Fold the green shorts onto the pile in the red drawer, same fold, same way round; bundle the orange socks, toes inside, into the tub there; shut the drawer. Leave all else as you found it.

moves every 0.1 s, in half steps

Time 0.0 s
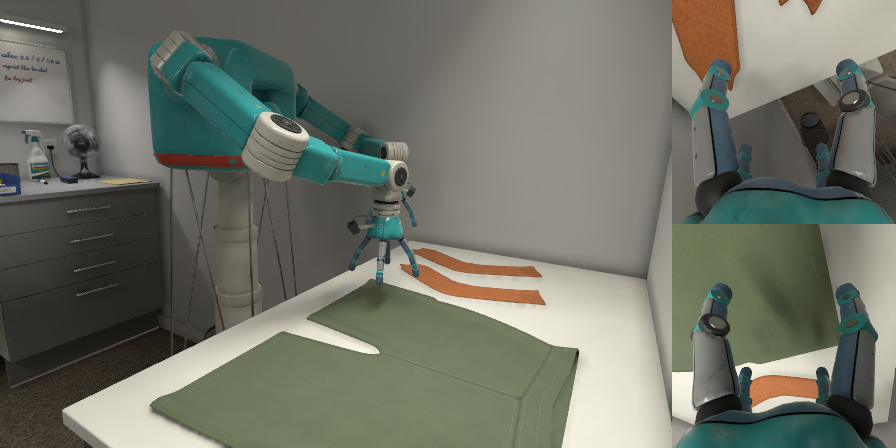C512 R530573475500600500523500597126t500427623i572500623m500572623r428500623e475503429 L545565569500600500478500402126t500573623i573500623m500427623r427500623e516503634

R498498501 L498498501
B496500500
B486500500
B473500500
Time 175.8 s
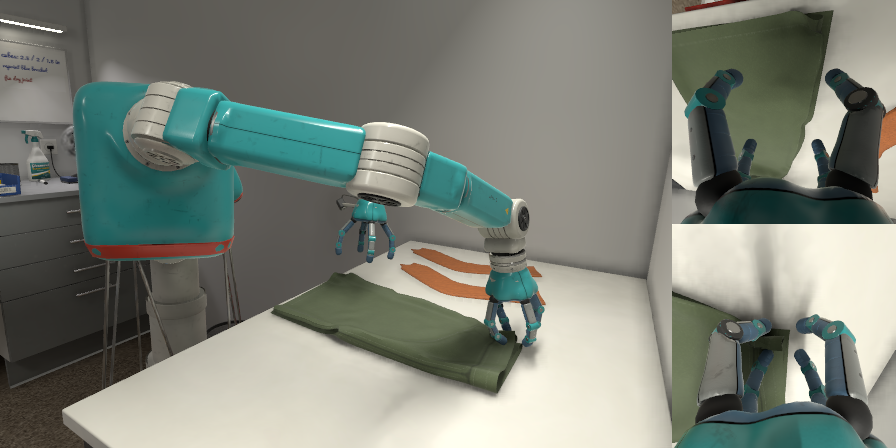C512 R585584421520598497521493402040t500473623i527500623m500527623r473500624e518507382 L519567486491599491488508599109t500562623i561500623m500439624r439500623e480516548

R498494501 L489502484503496497500
R497494500t500499500i501500500m500501500r499500500 L489504484503498497500
R497486500 L489504484503498497500
R496478501t500496500i504500500m500504500r496500500 L489504484503498497500
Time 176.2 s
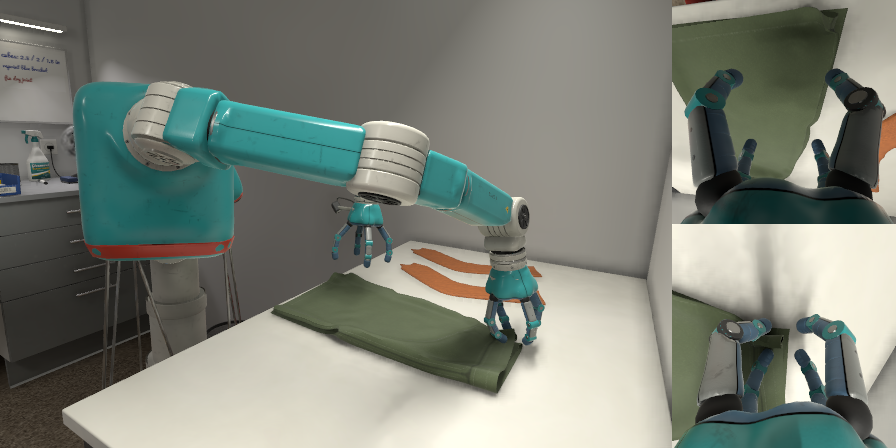C512 R585583421520598497521493402041t500473623i527500623m500527623r473500623e518506382 L517568483493600493486506599109t500562623i561500623m500439624r439500623e480517546

R494466502r496500500e501474492 L489504484503498497500
R493460504t500497500 L489504484503498497500
R490466503498490501500t500498500i503500500m500503500r497500500 L490504485503496497500
R485478505498480504500t500498500 L491506487503496497500e503496492
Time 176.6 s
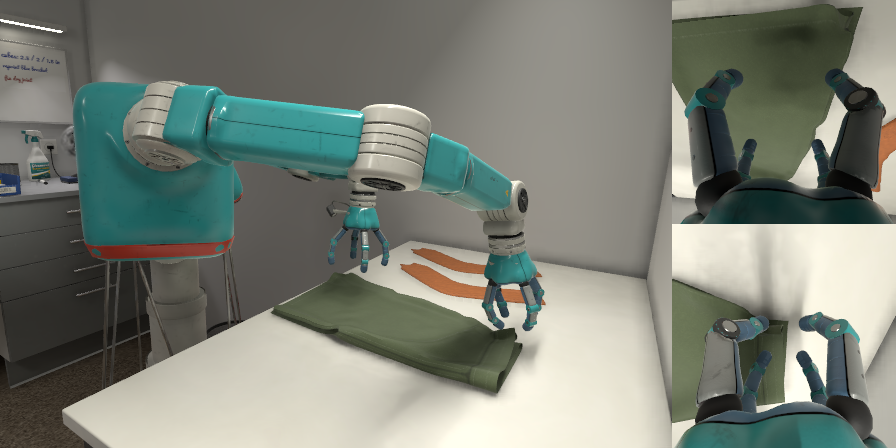C512 R583576422520598497523493403049t500469623i531500623m500531623r469500624e518501380 L515569480495600495484504599109t500562623i561500623m500439624r439500623e480518544

R485482505498474504500 L490506485503498497500
R484482503498472504500m500501500r499500500 L490504485503498497500
R480484501498470504500 L490506485503498497500
R479486500498470504500t500499500i501500500m500501500r499500500 L491506487503498497500
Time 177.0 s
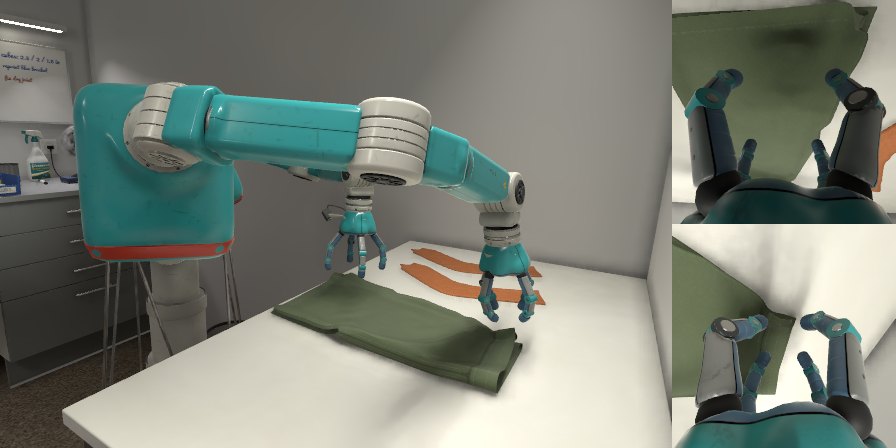C512 R580573423517599500543492410052t500467623i532500623m500532623r468500624e518500377 L514571477497600497482502598109t500562623i561500623m500439624r439500623e481517541

R479486497497470505500 L492508488503496497500
R476488497497470505500t500499500i501500500m500501500r499500500 L492508488
R475488495497470503500 L491508489503498497500
R475488492497470503500t500499500i501500500m500501500r499500500 L491506489503498497500
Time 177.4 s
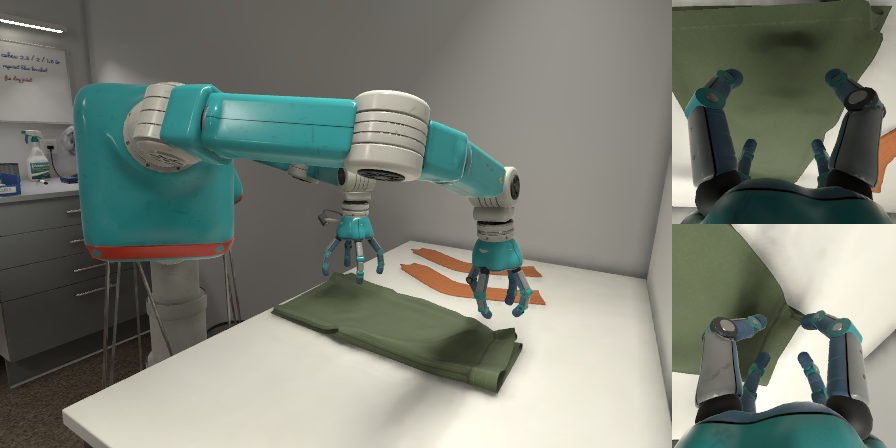C512 R575571422514599501563492422053t500466623i533500623m500533623r467500624e516498373 L512574474499600499480500598109t500562623i561500623m500439624r439500623e480518539

R474490491497470505500 L490506488
R472492489497470505500t500499500i501500500m500501500r499500500e493486482 L492508488
R468492488498470504500 L494510490
R469490485498470504500t500499500i501500500m500501500r499500500 L492512491
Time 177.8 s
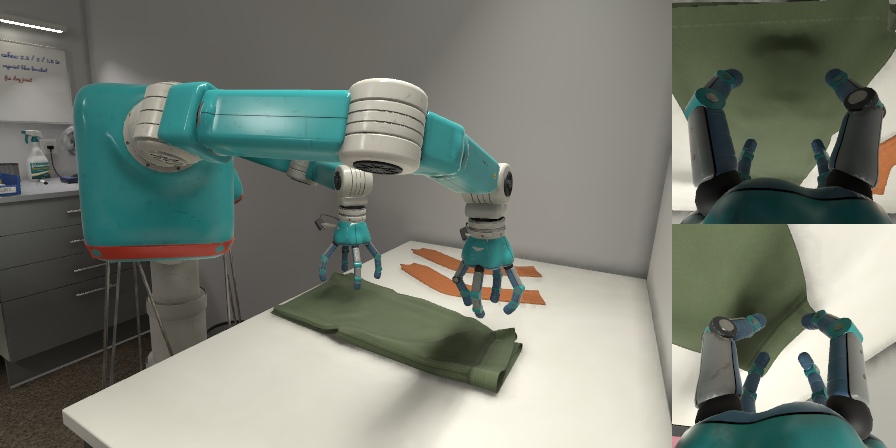C512 R569569420511599502579493439055t500466623i534500624m500534623r466500624e515495369 L511576472500600500479500598109t500562623i561500623m500439624r439500623e480520537

R467492483497470505500 L492512491
R466494485497470505500t500499500i501500500m500501500r498500500 L492512491
R466494482497470505500m500501500 L492512491
R465494480497470505500t500499500i501500500m500501500 L492514491
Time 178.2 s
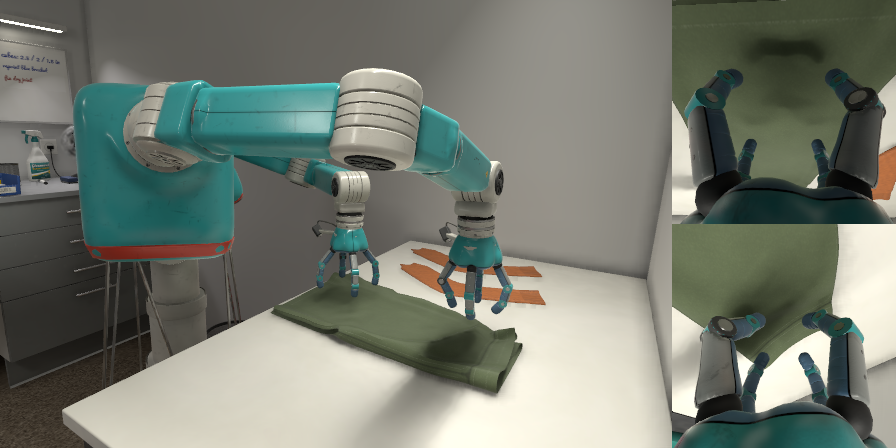C512 R562568417506600502591495459057t500465623i535500624m500535623r465500624e512494363 L510579470500600500479500598109t500562623i561500623m500439624r439500623e479521535

R462494477498470504500m500501500 L493514492
R462496477498470504500i501500500m500501500 L495512494
R463496479498472504500 L496510495
R465496480498476504500 L496508495
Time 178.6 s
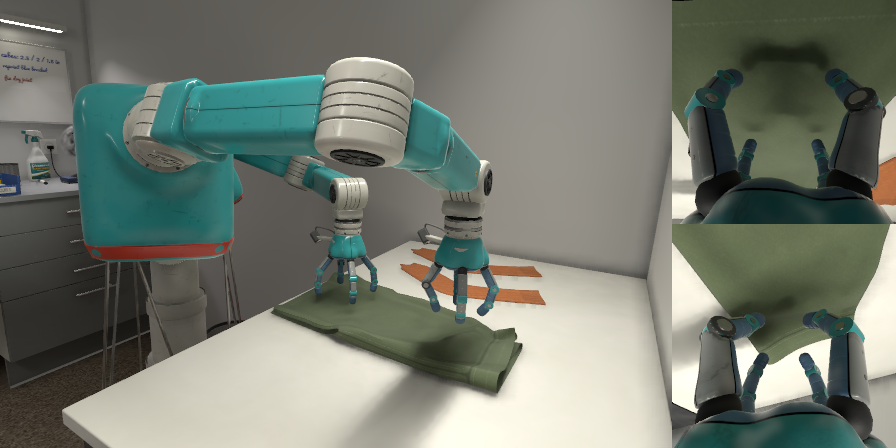C512 R554568412503600501598497480058t500464623i536500624m500536623r464500624e508492357 L509583469500600500479500598109t500562623i561500623m500439624r439500623e479523534

R470496481498480504500 L496506495
R476496484498482504500t500499500i501500500m500501500r499500500 L497504497
R482498489498488501500 L499502498
R489498493498494501500 L497500500
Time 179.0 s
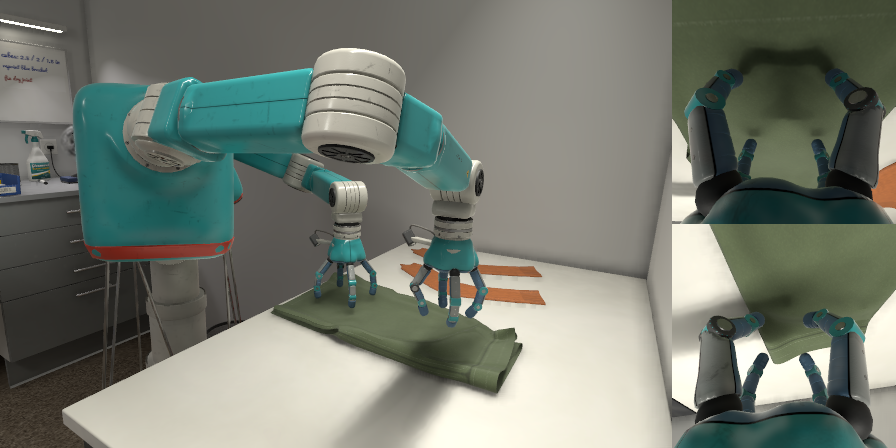C512 R549568409501600500600499493059t500463623i536500624m500536623r464500624e506491354 L508584468500600500479500598109t500562623i561500623m500439624r439500623e479524533

hold
R497496500500498500500
hold
hold
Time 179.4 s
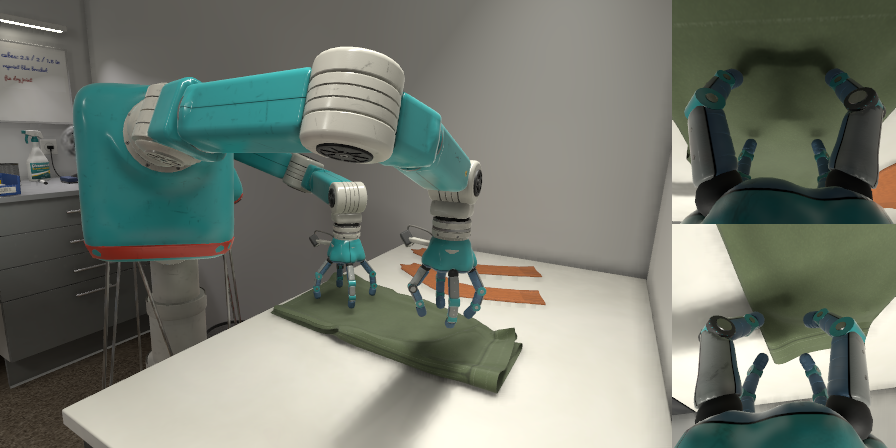C512 R548568408500600500600500495060t500463623i536500624m500537623r463500624e506491354 L508584468500600500479500598109t500562623i561500623m500439624r439500623e478524533

L499498498
R499498498 L499500498
L499502498
hold
L498502501
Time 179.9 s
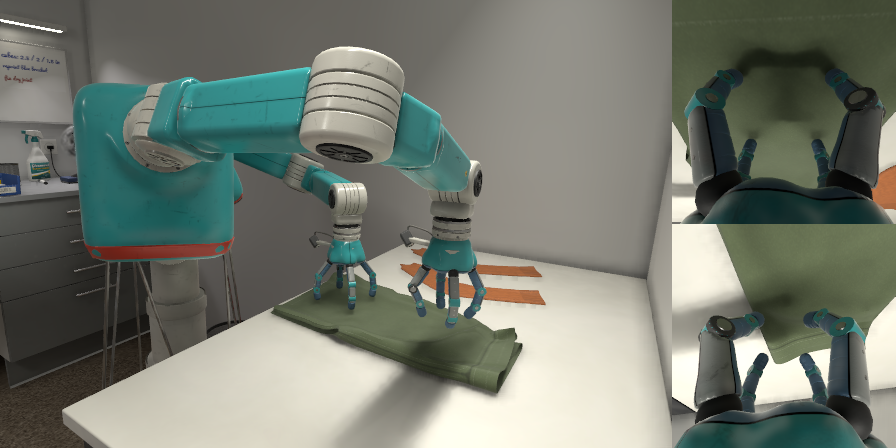C512 R548568408500600500600500495060t500463623i536500624m500537623r463500624e505491353 L508585468500600500479500598109t500562623i561500623m500439624r439500623e478524533

L498502501
L500502500
L499502498
L497502500
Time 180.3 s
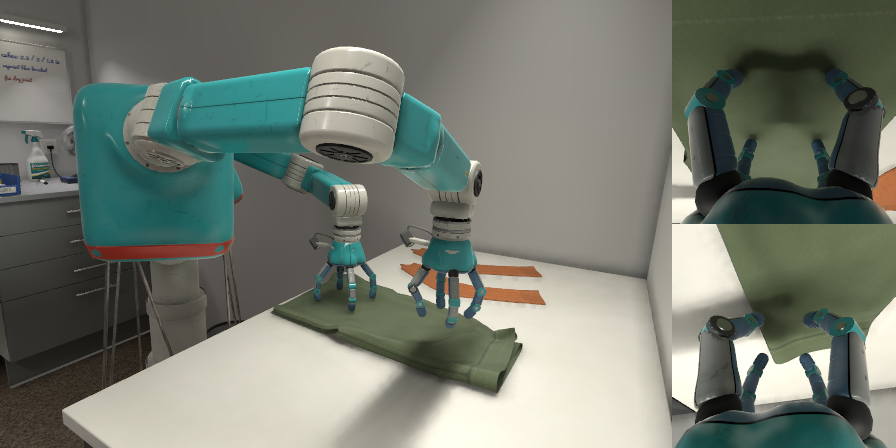C512 R548568408500600500600500495060t500463623i536500624m500537623r463500624e505491353 L508586468500600500479500598109t500562623i561500623m500439624r439500623e478525533

L498502501
L500502500
L499502498
L497502500
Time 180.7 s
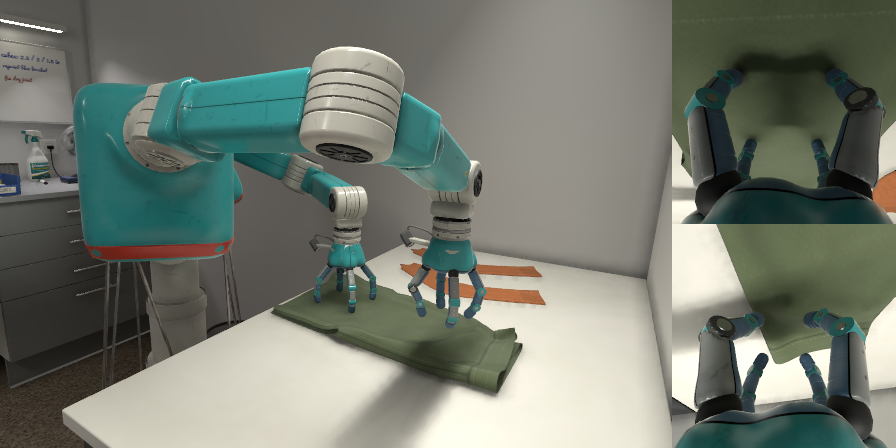C512 R548568408500600500600500495060t500463623i536500624m500537623r463500624e505491353 L508587468500600500479500598109t500562623i561500623m500439624r439500623e478525533

L496502501
L494502502
L491502505
L488502508
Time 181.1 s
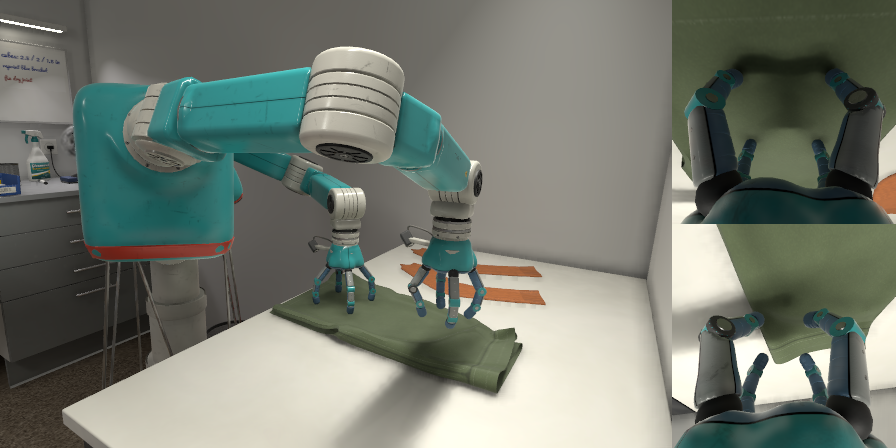C512 R548568408500600500600500495060t500463623i536500624m500537623r463500624e505491353 L507588468500600500480500598110t500562623i561500623m500438623r438500623e478526534

L484502509
L481502511
L479502513
L478502514500498500500t500500499m500500499r501500500
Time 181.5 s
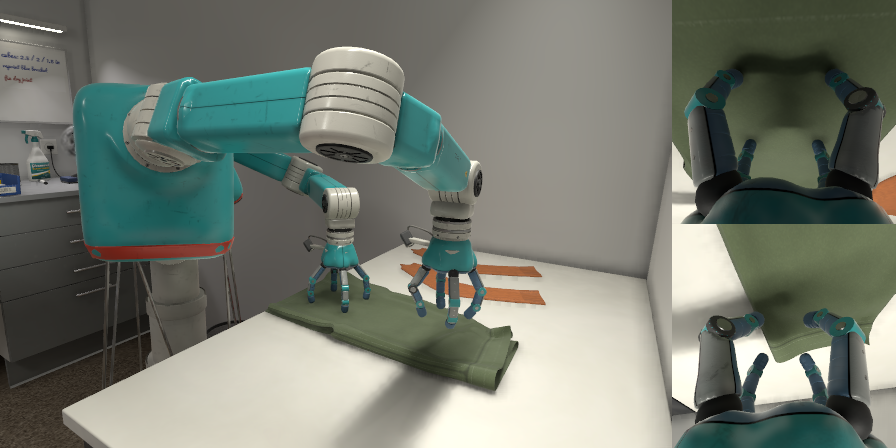C512 R548568408500600500600500495060t500463623i536500624m500537623r463500624e505491353 L504588470500600500480500598110t500561623i561500623m500438623r438500623e477527537

L478502514
L478502514
L479502513t500501500i501500500
L479502513
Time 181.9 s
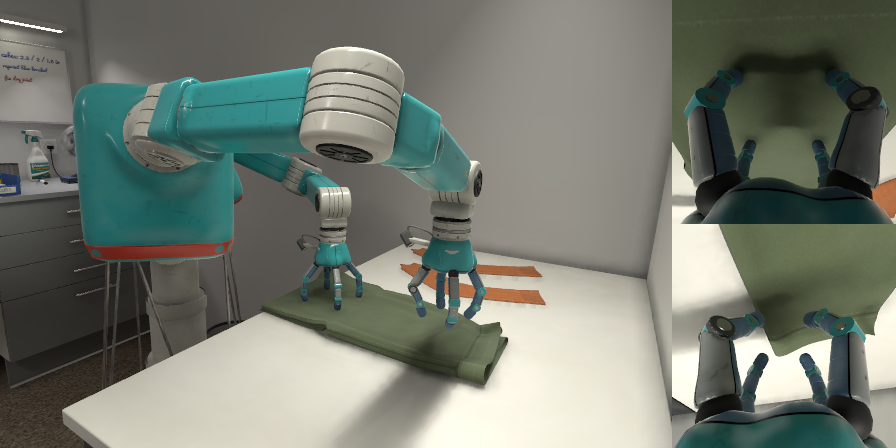C512 R548568408500600500600500495060t500463623i536500624m500537623r463500624e505491353 L500588473500600500479500598110t500561623i561500623m500438622r438500623e477528541

L481502511r502500501
L484502509m500501501
L487502506i502500500
L491502505
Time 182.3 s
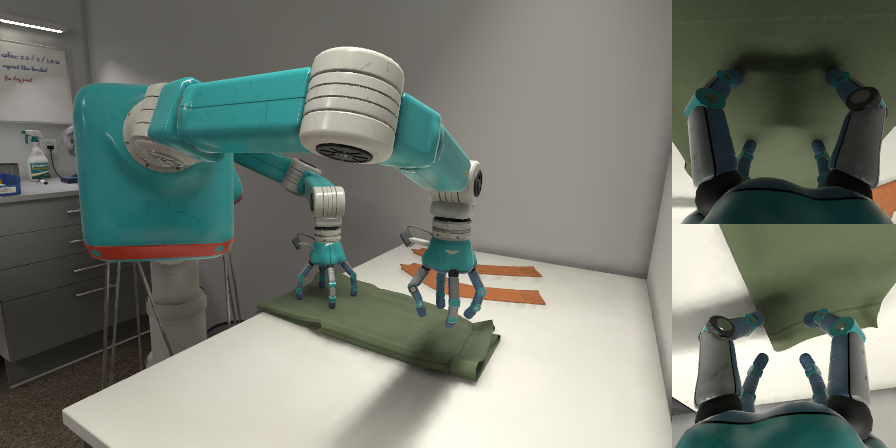C512 R548568408500600500600500495060t500463623i536500624m500537623r463500624e505491353 L498588475500600500479500598110t500562623i561500623m500438623r438500623e476529543

Lt500501501
Li502500499
hold
hold
L497488503
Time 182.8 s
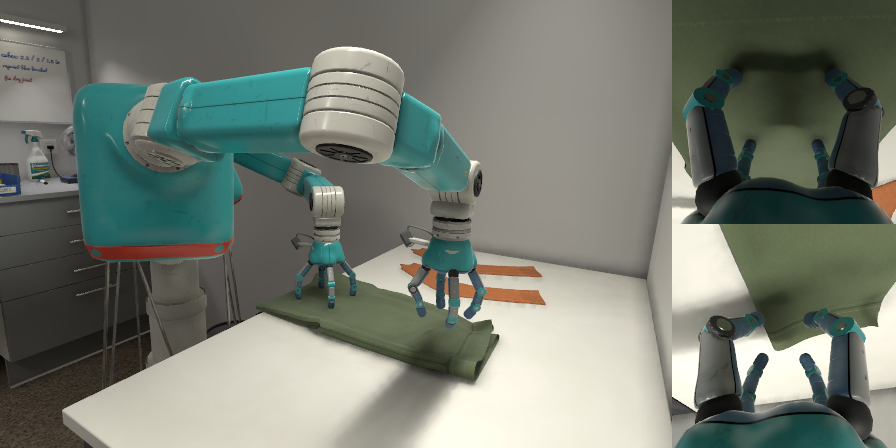C512 R548568408500600500600500495060t500463623i536500624m500537623r463500624e505491353 L497588475500600500479500598109t500561624i562500623m500438623r438500623e476529543

L497472503t500500499i499500500r501500500
L503458500t500492501i486500502m500512502r512500502
L507450496t500484501i474500501m500524501r523500501
L513448494t500498499i497500500m500501499r501500499
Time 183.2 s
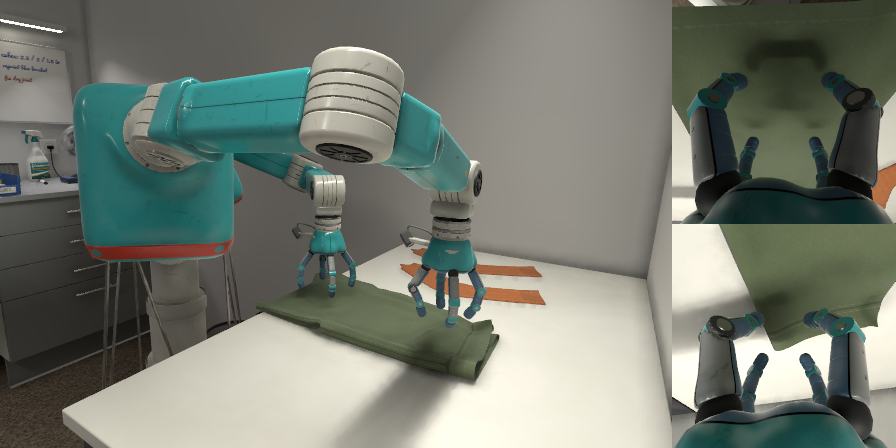C512 R548568408500600500600500495060t500463623i536500624m500537623r463500624e505491353 L498580475500600500479500598094t500555624i552500624m500448625r448500625e478525544

L521450490t500501499i500500499m500500498r499500498
L522458489t500504499r495500498
L522468489t500499499m500500499r500500499
L513482494t500497500i495500500m500505500r505500500
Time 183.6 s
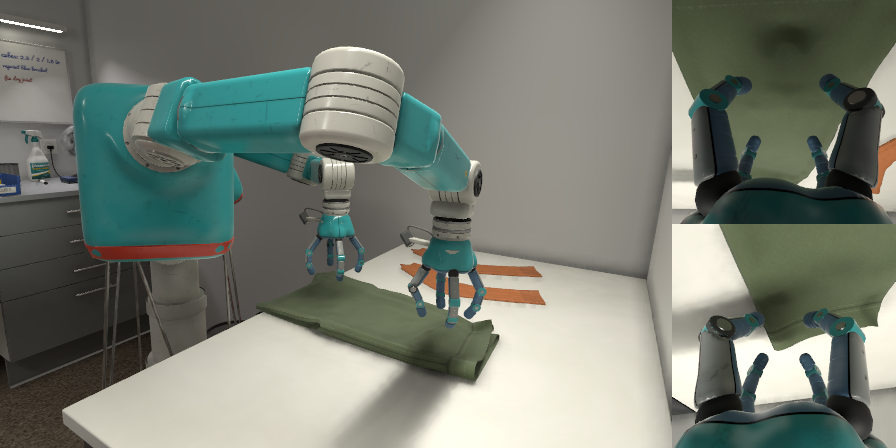C512 R548568408500600500600500495060t500463623i536500624m500537623r463500624e505491353 L503572473500600500479500598093t500555623i552500623m500448623r448500623e480520541

Lt500497500i500500499m500500501r501500500
Li501500500m500499500
Lm500498500r498500500
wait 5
R498496501 L498498501
R500496503 B500500499
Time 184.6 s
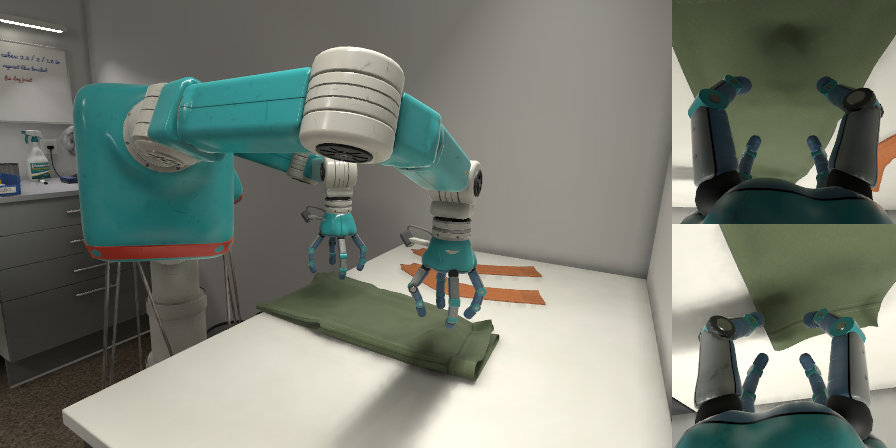C512 R548568408500600500600500495060t500463623i536500624m500537623r463500624e505491354 L503571473500600500479500598090t500552623i552500623m500448623r448500623e480519541

L497498503 B500500497
R500498503 B500500494
R500498503 L498498501 B500500491
R501496504500498500500 L497498503500498500500 B500500490
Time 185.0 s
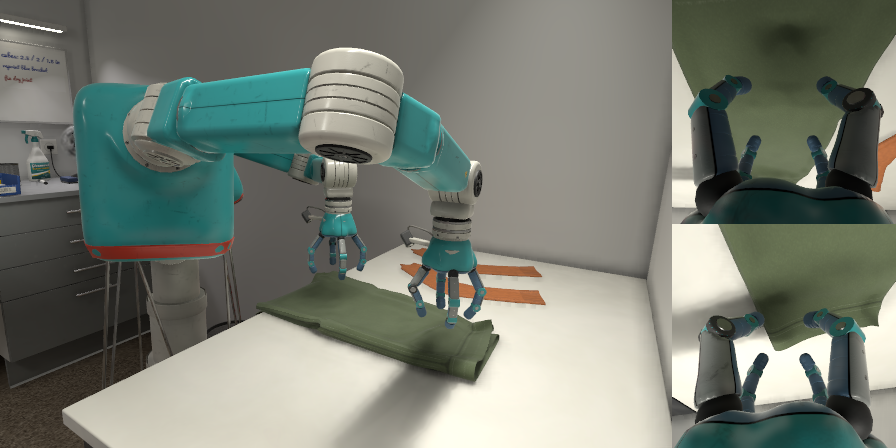C512 R548568408500600500600500494060t500463623i536500624m500537623r463500624e505491353 L503571473500600500480500598090t500552623i552500623m500448623r448500623e481520541

R502496509 L497498505 B500499489
R503498513500496500500 L499498508500496500500 B500499488
R506498516 L498496510 B500499486
R507498518500496500500 L496496511500496500500 B500498485
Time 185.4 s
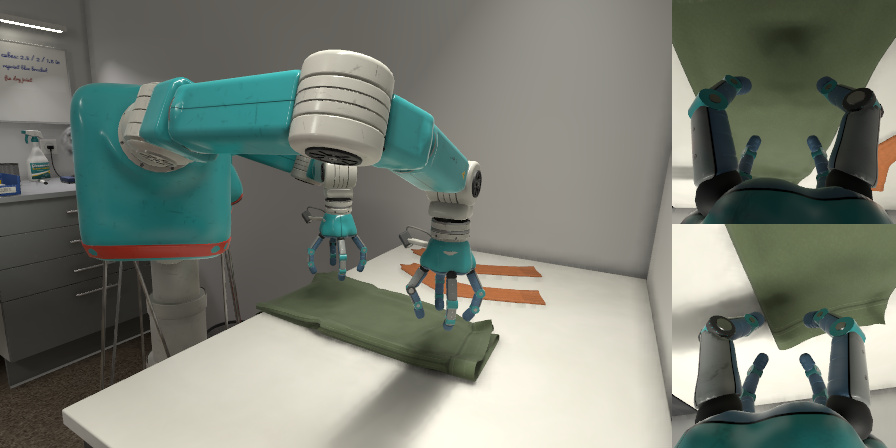C512 R547568406500600500600500493060t500463623i536500624m500537623r463500624e502492353 L503571472500600500481500598090t500552623i552500623m500448623r448500623e483520541

R508496519500494500500 L498498513500494500500 B500497484
R510496523500494500500e515498521 L497498515500494500500 B500497484
R512498526500494500500 L497498515500494500500 B500496483
R513498528502494499500 L497498518500494500500 B500495481
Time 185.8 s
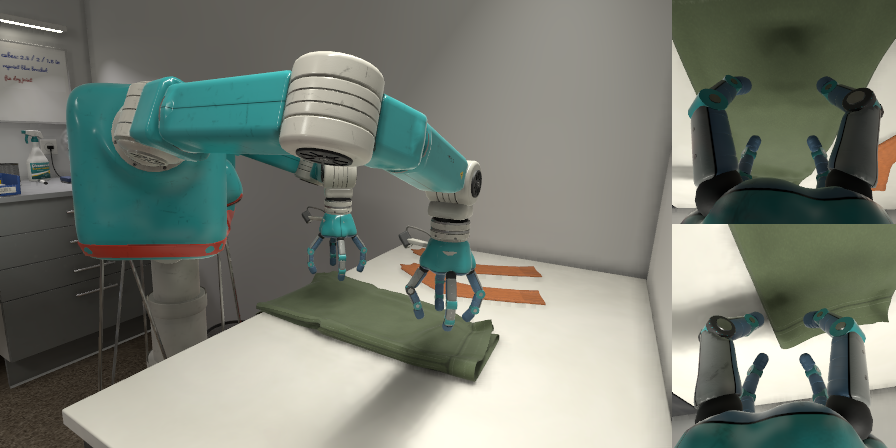C512 R547568405500600500600500492060t500463623i536500624m500537623r463500624e500492354 L503571471500600500481500598090t500552623i552500623m500448623r448500623e486520541

R512498526502494499500 L497498518500494500500 B500494480
R512498529500492500500 L497496518500492500500 B500493480
R515496532500492500500 L497496521500492500500 B500493479
R514496535500492500500 L497498521500492500500 B500492478
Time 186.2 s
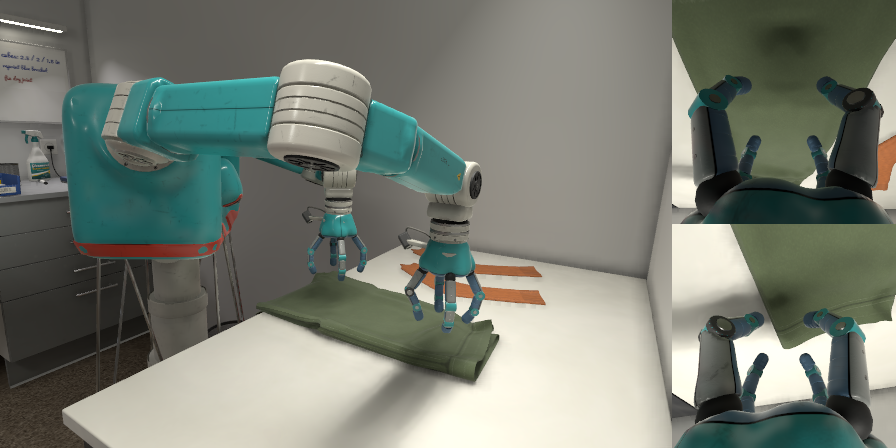C512 R546568404500600500600500491060t500463623i536500624m500537623r463500624e497494354 L504571471500600500483500598090t500552623i552500623m500448623r448500623e491521541

R514496535499492498500 L497498521500492500500 B499491478
R518498537499492498500 L497498521500492500500 B499490478
R517496538500492500500 L497496524500490500500 B499489475
R516498534500490500500 L495496522500490500500 B500488476
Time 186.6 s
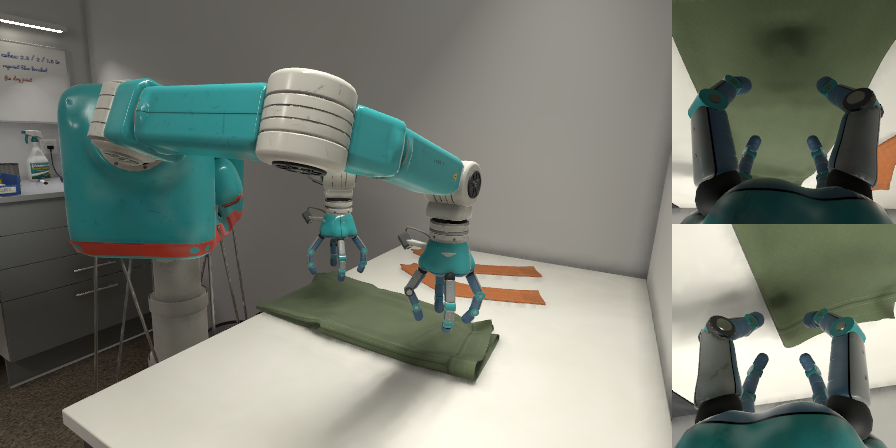C512 R546568404500600500600500491060t500463623i536500624m500537623r463500624e494496357 L504571470500600500483500599090t500552623i552500623m500448623r448500623e495522542

R517498538500490500500 L497498524500490500500 B499487476
R518498540500490500500 L497498527500490500500 B499486478
R518496545502490499500 L495498528500490500500 B499485475
R517496538502492499500 L494496524502492499500 B499484475
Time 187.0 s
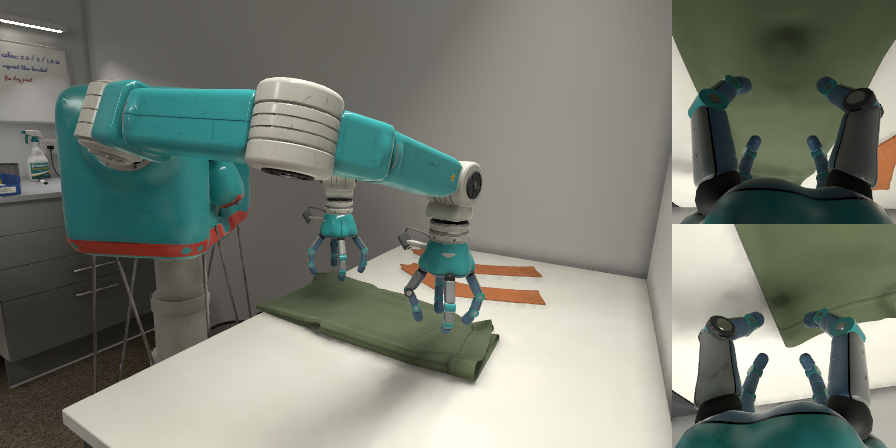C512 R546568403500600500600500491060t500463623i536500624m500537623r463500624e490497359 L504571470500600500483500599090t500552623i552500623m500448623r448500623e501522542

R518498540500490500500 L497498524500492500500 B499482478
R517498541500490500500 L497498527500490500500 B498481477
R518496540500490500500e522502541 L497498527500490500500 B498480478
R517496538500490500500e517498538 L495496525500490500500 B498480475
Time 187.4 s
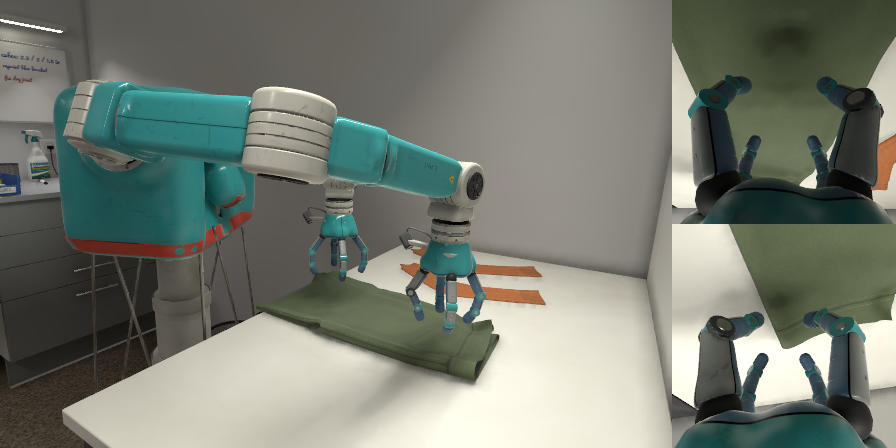C512 R546568404500600500600500491060t500463623i536500624m500537623r463500624e488498363 L504571470500600500483500599090t500552623i552500623m500448623r448500623e506523542

R515498532499492498500 L496496520500492500500 B498478477
R517500538499492498500 L498498523500490500500 B498477479
R515496539500492500500 L495498525500490500500 B498476479
R516494537500490500500 L494498524500492500500 B498475482
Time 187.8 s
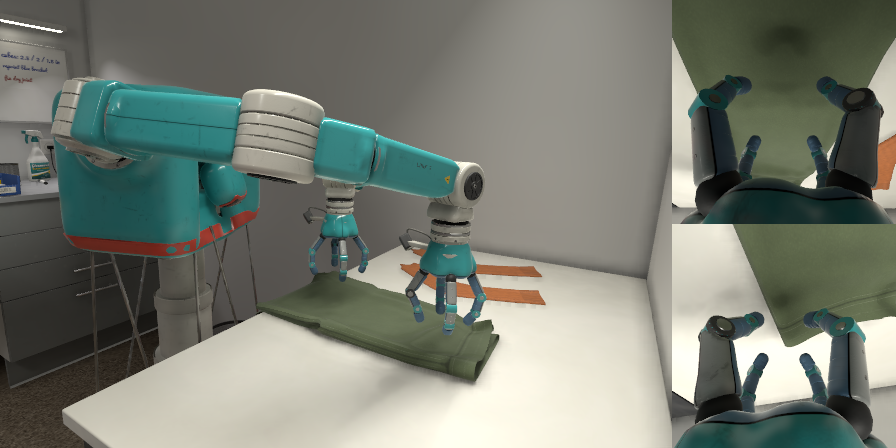C512 R547568403500600500600500490060t500463623i536500624m500537623r463500624e485499367 L504571470500600500483500598090t500552623i552500623m500448623r448500623e511523542

R516496537500490500500 L495498522500492500500 B498474482
R515498532502492499500 L497496521500492500500 B497473483
R513498531502492499500 L496496520500492500500 B497472485
R510496531500494500500 L494498518500494500500 B497472482
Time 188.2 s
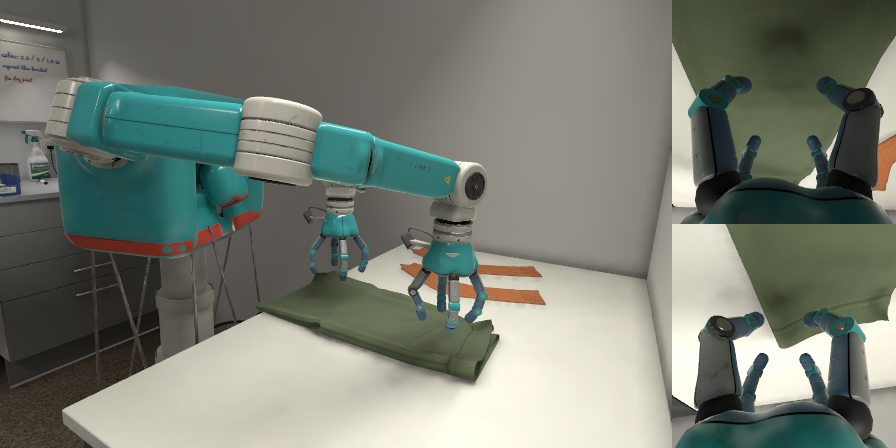C512 R547568405500600500600500492060t500463623i536500624m500537623r463500624e484500372 L504571471500600500482500598090t500552623i552500623m500448623r448500623e515524542

R508496522500496500500 L496498514500494500500 B497471485
R511498525500494500500 L497498515500494500500 B497470488
R508496525499494498500 L496496517502494499500 B497470487
R507496523499494498500 L496498514502494499500 B497469491
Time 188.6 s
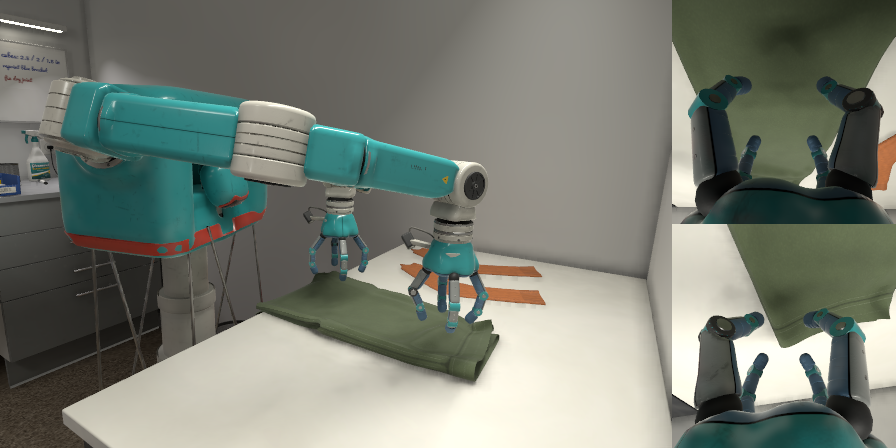C512 R548568405500600500600500492060t500463623i536500624m500537623r463500624e482501375 L505571471500600500481500598090t500552623i552500623m500448623r448500623e518524541

R507496520500494500500 L496498511500496500500 B496468492
R506496516500496500500 L496498511500496500500 B496468493
R503496513 L497496508 B496468492
R502498506500498500500 L498498504500498500500 B497467495
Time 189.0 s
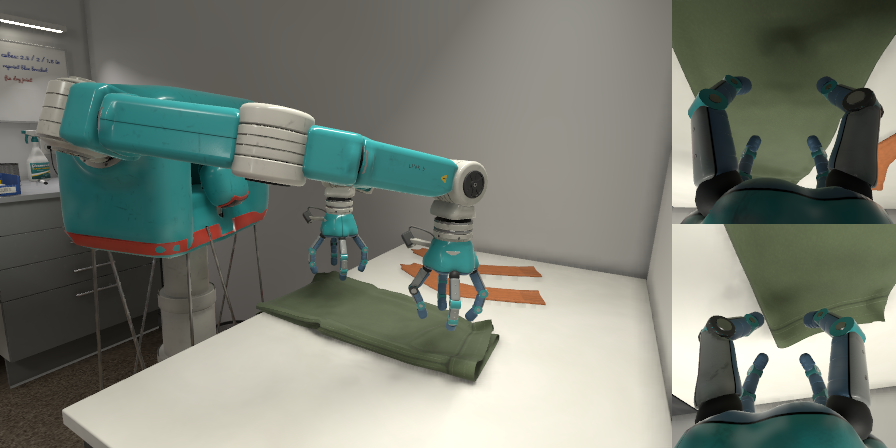C512 R548568406500600500600500493060t500463623i536500624m500537623r463500624e482501378 L504571472501600500480500598090t500552623i552500623m500448623r448500623e519525541

R502498509 L497498505 B496467497
R503498510500498500500 L497498505500498500500
R502496514 L497496508500496500500
R500496503 L497496503500498500500
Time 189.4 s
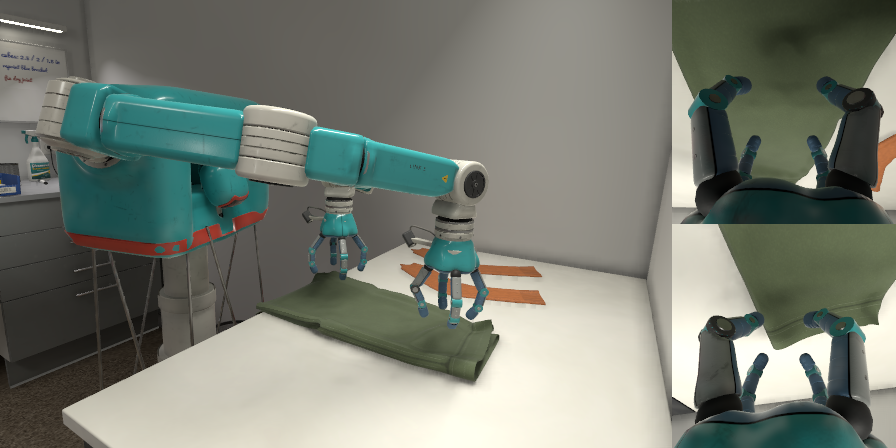C512 R549568408500600500600500494060t500463623i536500624m500537623r463500624e483502381 L504571473501600500479500598090t500552623i552500623m500448623r448500623e519525542

L500498497
R497498497
hold
R497496503
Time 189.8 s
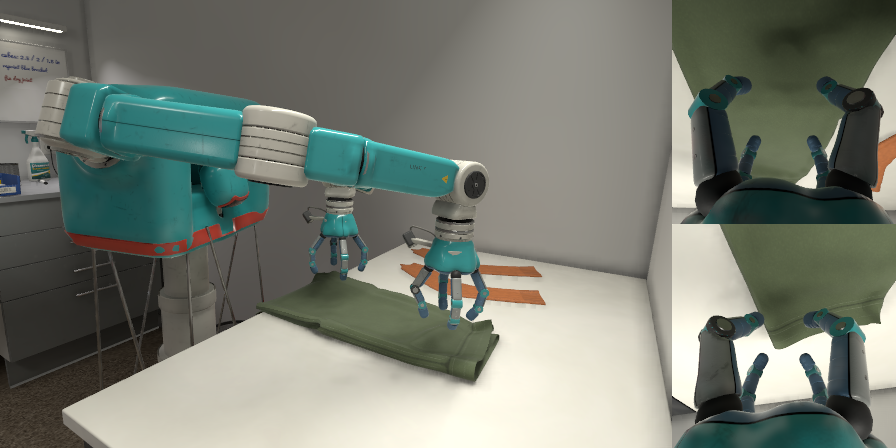C512 R549568407500600500600500494060t500463623i536500624m500537623r463500624e482502380 L504571472500600500479500598090t500552623i552500623m500448623r448500623e520525542

L498498501
hold
hold
R497496503 B500500499
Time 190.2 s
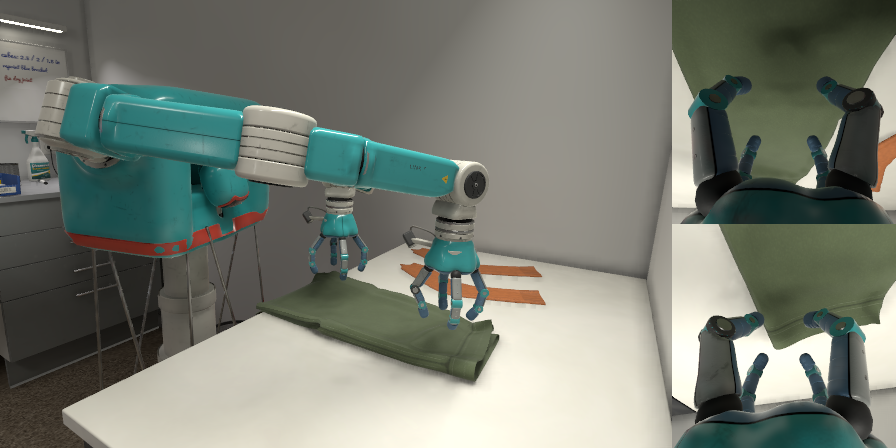C512 R549568407500600500600500494060t500463623i536500624m500537623r463500624e482502380 L504571472500600500479500598090t500552623i552500623m500448623r448500623e520525542

R497496505 L499498498 B502500497
R498500510500498500500 L502498496500502500500 B501500490
R490498506 L498496489500504500500 B501500487
R486494517500498500500 L494496490 B504499488
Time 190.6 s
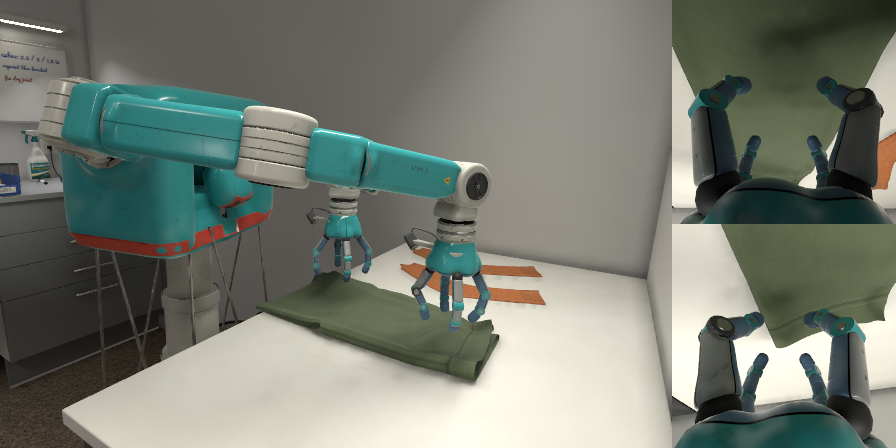C512 R549568405500600500600500493060t500463623i536500624m500537623r463500624e482502378 L506571469500600500483500599090t500552623i552500623m500448623r448500623e523525538

R492496528500496500500 L498498494500502500500 B506498485
R495500534500494500500 L500498494 B508498483
R492498533500492500500 L496498493 B509497483
R493496535500492500500 L495498494 B510496484
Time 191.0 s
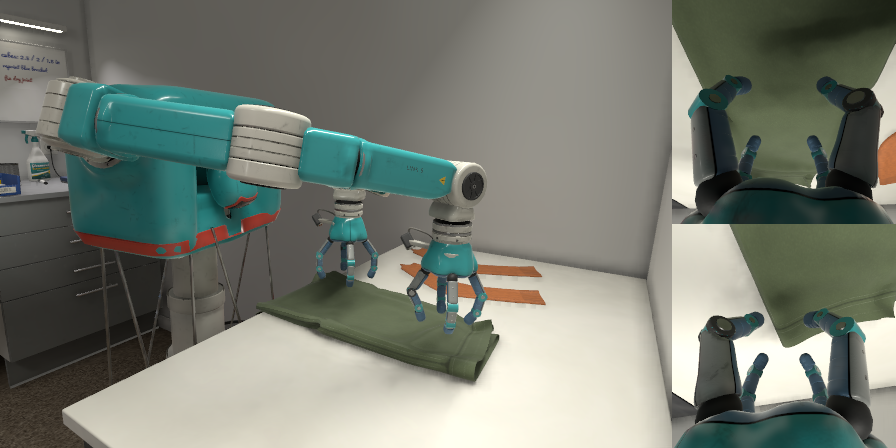C512 R547568404500600500600500491060t500463623i536500624m500537623r463500624e481502376 L509571461500600500490500599090t500552623i552500623m500448623r448500623e531525530

R495496541500492500500 L497498497 B510495485
R497496539500492500500 B509494486
R497496537500492500500 L497496500 B508493487
R498496531500494500500 B506492489
